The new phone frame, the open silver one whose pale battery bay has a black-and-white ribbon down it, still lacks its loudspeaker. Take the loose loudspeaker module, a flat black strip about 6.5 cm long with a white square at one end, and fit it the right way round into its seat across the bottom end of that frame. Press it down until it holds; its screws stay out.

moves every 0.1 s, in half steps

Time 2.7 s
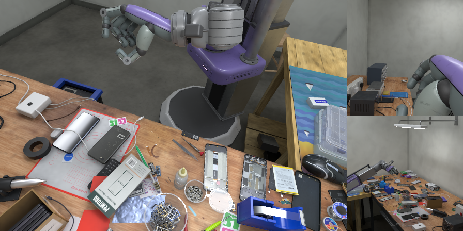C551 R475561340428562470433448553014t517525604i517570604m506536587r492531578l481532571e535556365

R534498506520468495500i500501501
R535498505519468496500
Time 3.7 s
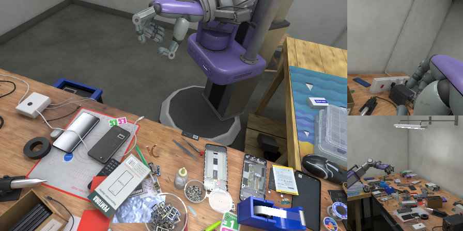C551 R495562342454579459418445487015t517525604i517571605m506537587r492531578l482532570e544552390

R534498506519468493500
R534498506519468493500
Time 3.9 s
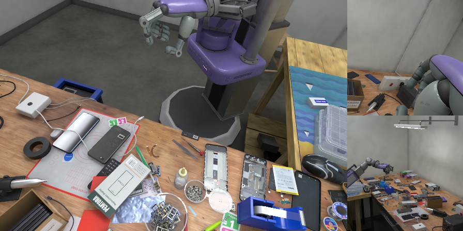C551 R499562342460583460419448473015t517525604i517571605m506537587r492531578l482532570e544550394

R534500506519468493500
R534500506518468492500
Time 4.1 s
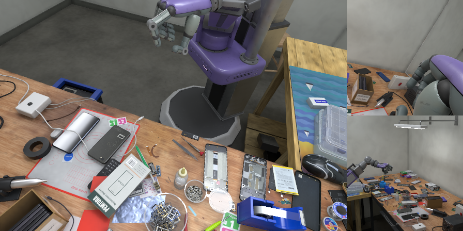C551 R503562343467586462422452460015t517525604i517571605m506537587r492531578l482532570e544548396

R535500508520468491500
R534500506520468491500
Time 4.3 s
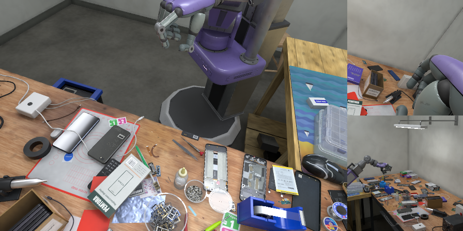C551 R507563344474590465426458448015t517525604i517571605m506537587r492531578l482532570e543545398

R534500506520470491500
R534500506520470491500
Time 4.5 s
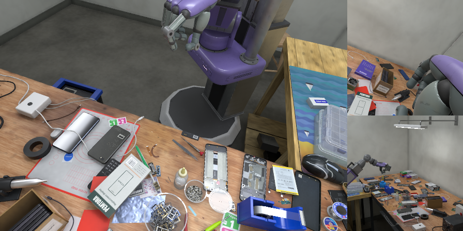C551 R511563344480593469431465437015t517525604i517571605m506537587r492531578l482532570e542542399

R534500506522470490500
R535500508523470491500
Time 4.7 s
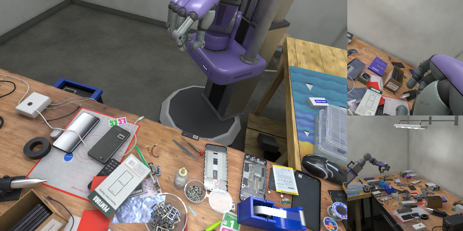C551 R515563345486596475438472427015t517525604i517571605m506537587r492531578l482532570e541539400

R536500507523470491500
R536500507522472490500
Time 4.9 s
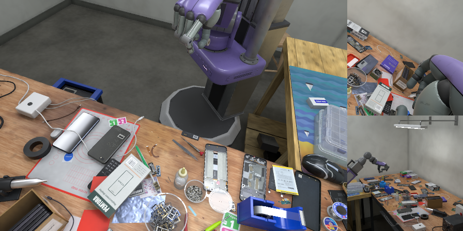C551 R519564346491598482445480419015t517525604i517571605m506537587r492531578l482532570e540536399

R536500507522472490500
R534502506520474491500
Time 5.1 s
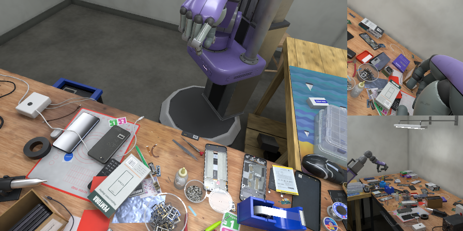C551 R523564346496599489453489412015t517525604i517571605m506537587r492531578l482532570e540534397

R531502505518478494500
R527502507514482496500
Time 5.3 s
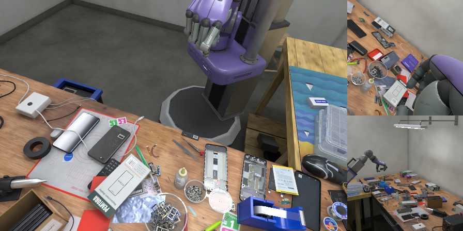C551 R527564347498600495460495408015t517525604i517571605m506537587r492531578l482532570e540532396

R525500506511484496500
R516500504507490496500
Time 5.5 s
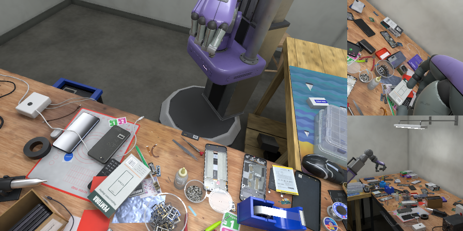C551 R529565348499600498464498407015t517525604i517571605m506537587r492531578l482532570e540531395

R505498501503496498500
R499498503
